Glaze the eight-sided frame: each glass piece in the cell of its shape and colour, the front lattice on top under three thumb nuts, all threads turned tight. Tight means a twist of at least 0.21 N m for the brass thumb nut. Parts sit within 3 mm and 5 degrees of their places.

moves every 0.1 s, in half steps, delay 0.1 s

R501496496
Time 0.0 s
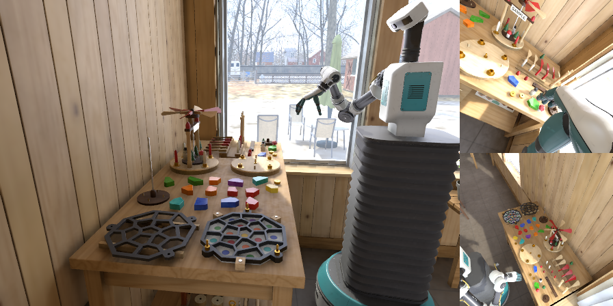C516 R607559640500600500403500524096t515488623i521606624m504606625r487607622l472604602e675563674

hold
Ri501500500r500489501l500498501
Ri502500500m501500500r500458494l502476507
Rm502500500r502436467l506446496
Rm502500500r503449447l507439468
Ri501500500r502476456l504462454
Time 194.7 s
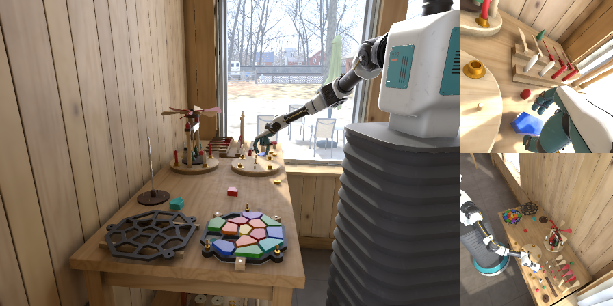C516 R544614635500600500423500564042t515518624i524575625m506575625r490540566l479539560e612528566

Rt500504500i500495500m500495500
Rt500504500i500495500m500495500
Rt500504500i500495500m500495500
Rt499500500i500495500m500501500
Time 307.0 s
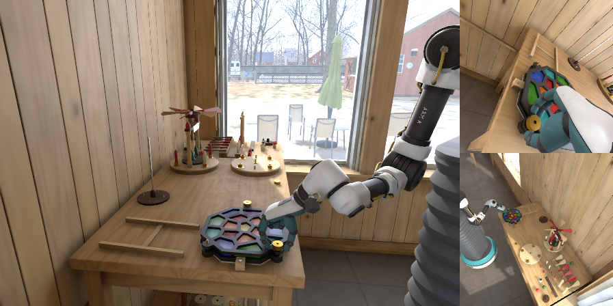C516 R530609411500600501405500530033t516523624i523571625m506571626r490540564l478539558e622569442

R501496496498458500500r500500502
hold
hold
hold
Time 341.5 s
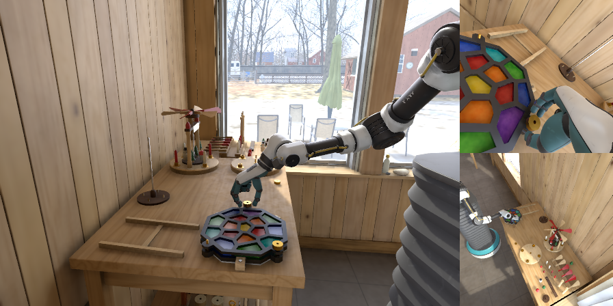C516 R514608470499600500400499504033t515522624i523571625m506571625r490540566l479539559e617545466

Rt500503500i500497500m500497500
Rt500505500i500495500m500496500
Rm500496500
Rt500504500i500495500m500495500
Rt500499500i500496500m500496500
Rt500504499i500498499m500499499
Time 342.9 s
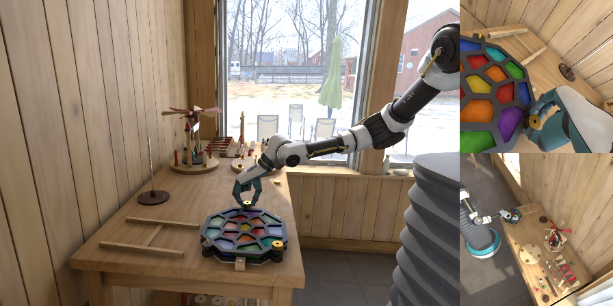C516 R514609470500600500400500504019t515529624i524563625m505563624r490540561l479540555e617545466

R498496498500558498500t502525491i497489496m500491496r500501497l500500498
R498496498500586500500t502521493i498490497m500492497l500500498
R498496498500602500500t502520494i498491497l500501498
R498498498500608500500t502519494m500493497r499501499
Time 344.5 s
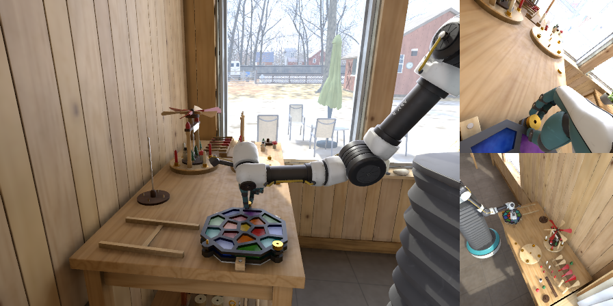C516 R514609470500600500527500596020t514529624i524563625m505564624r490543556l478542551e587559430

hold
hold
R500494498
hold
hold
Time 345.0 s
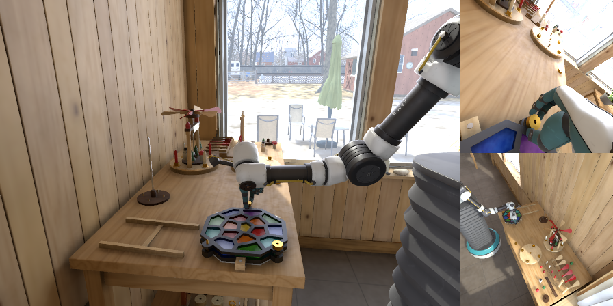C516 R514608470500600500527500596020t514529624i524563625m505564624r490543556l478542551e587559430

hold
R500496498500546500500
R500496498500582500500
R500494498500576498500
hold
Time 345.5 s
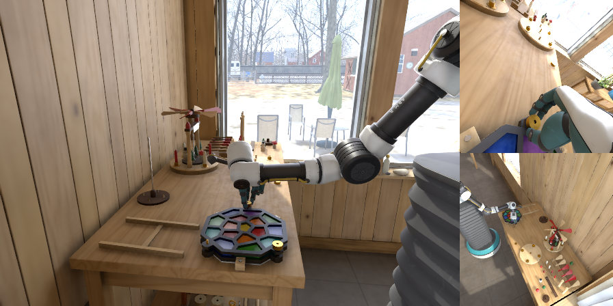C516 R514608470500600500555500583020t514529624i524563625m505564624r490543556l478542551e576554428

R500494498500510500500
Rt506519494
hold
hold
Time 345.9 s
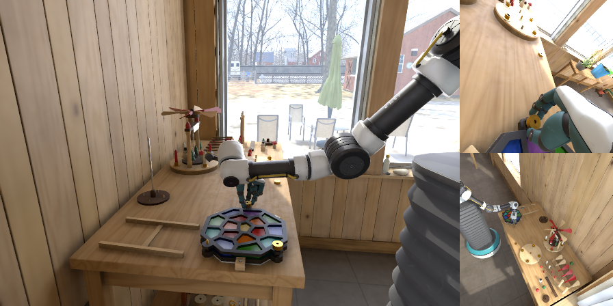C516 R514608470500600500563500578020t514529624i524563625m505564625r490543556l478542551e575554428

R500496498500494500500t503510497i499495498m500495498
R500496498500486500500t499500500i500499500m500499500
R500494498500482500500t499498500i500502500m500502500
R500494498500476500500t499496500i500504500m500504500
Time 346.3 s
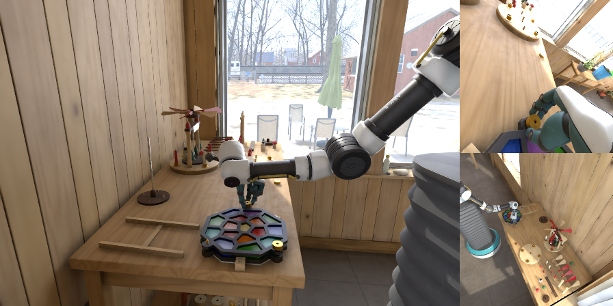C516 R514608470500600500558500581022t514528624i524564625m505565625r490543556l478542551e577555428

R502496498500450500500t500495500i500507500m500506500r500499502l500499501
R502500498500418500500m501506500r500498506l501497503
R504498499500396500500i499503500m501504500r500499504l500499504
R504496499500392502500t501499500m501500500r500497504l500499503
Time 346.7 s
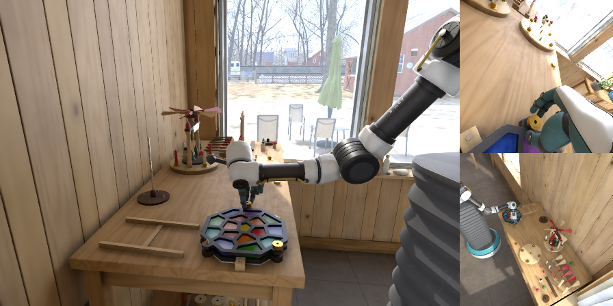C516 R513608470501600500533500594032t514523624i524570626m506571625r490542558l478541552e584558429

R504496499500392502500r500499505l500499506
R502498498500392502500
R500498498500390500500
R500496498500392500500r500500502
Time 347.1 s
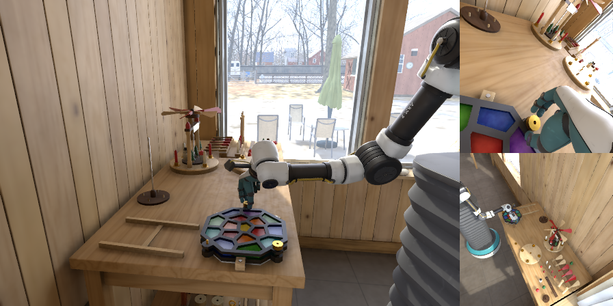C516 R514608470500600500464500593033t515523624i523571625m507571625r490540564l478539558e604562439

R500496498500392500500r500500501
R500496498500394502500
R500498498498400502500
R500498498498406502500
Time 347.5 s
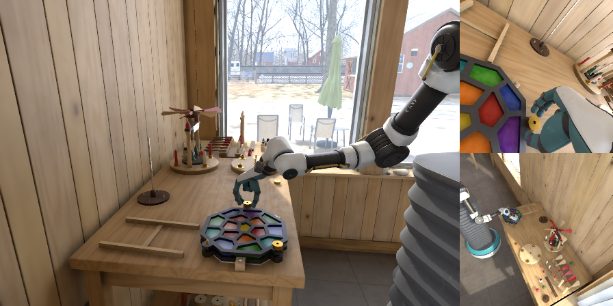C516 R514608470501600501412500547033t515523624i523571625m507571625r490540566l478539559e616554456

R500496500498430502500
R500496502500462502500
R500496500
hold
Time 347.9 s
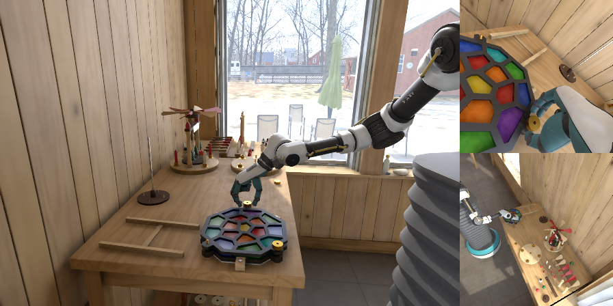C516 R514608470499600500400499501033t515523624i523571625m507571625r490540566l478539559e617545466

hold
hold
hold
R500500500500500498500
hold
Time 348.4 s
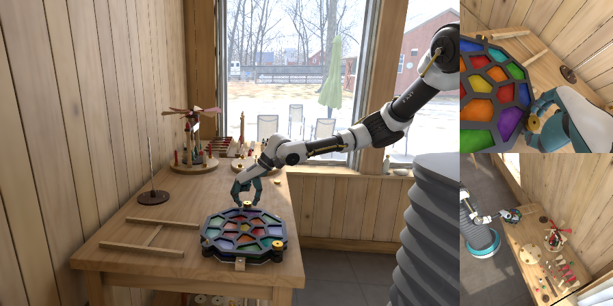C516 R514608470500600500400500501033t515523624i523571625m507571625r490540566l478539559e617544467

hold
hold
Rt500505500i500495500m500496500
hold
Ri500495500m500496500
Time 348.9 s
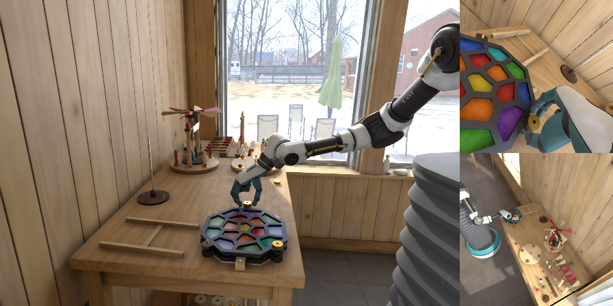C516 R514608470500600500400500501029t515525624i523569625m507569625r490540566l478539559e617545466

Rt500501500i500495500m500496500
Rt500499500m500496500
Rt501508498i500496499m500497499
Rt502521494i499491497m499493497r500501498l501501498
Rt503525492i498490496m499492496r500500497
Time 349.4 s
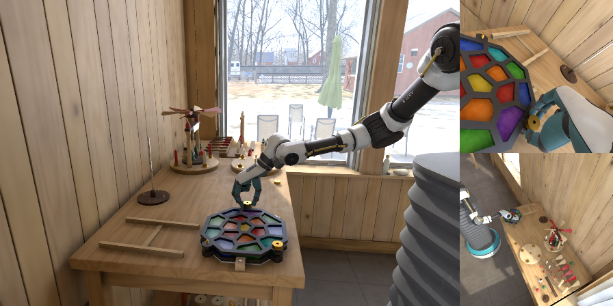C516 R514608470500600500400500501022t515527624i524564625m507564625r490540566l478539559e617545466

Rt503526491i498488496m499491496l501501497
Rt503528489i498487495m500489495r500500497
Rt504530488i498485495m500488495r500500497l500500498
Rt504531487i498484494m500487494l500500498
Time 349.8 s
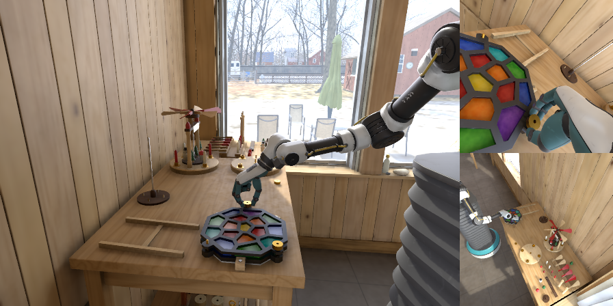C516 R514609470500600500400500501019t515529624i524564625m506563624r490540562l479540556e617545466

R498496498500508500500t504530488i498485495m499488495r500500497l500500498
R498496498500536500500t503527489i497486495m499490495l500501498
R498496498500564500500t503525491i497488496m500490496r500501497l500501498
R498496498500588500500t503523492m500491497l500501498
